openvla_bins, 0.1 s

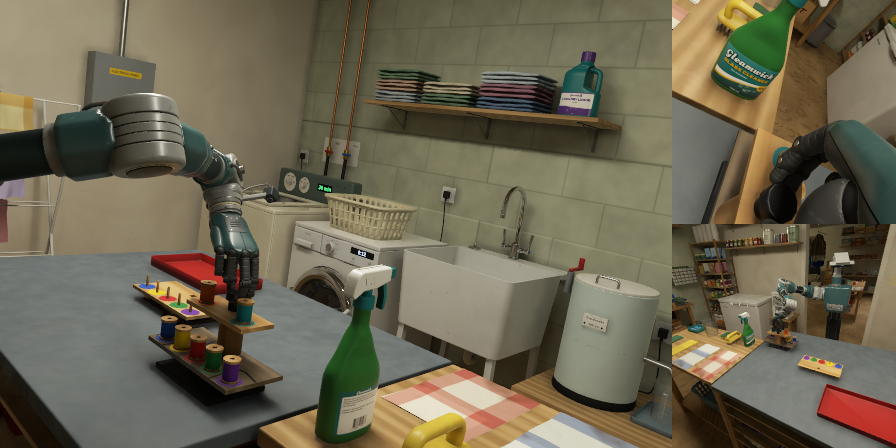R -177 121 1015, -15 98 15, 53 21 -82, 29, tips 15 25 125, 24 69 126, 6 69 126, -10 40 66, -22 39 60. Base. Camera 454, 15 -98 -15

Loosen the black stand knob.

128 128 127 134 87 122 33 128 133 127 127 126 128 128 126 127 128 128 126 128 128 126 128 128 128
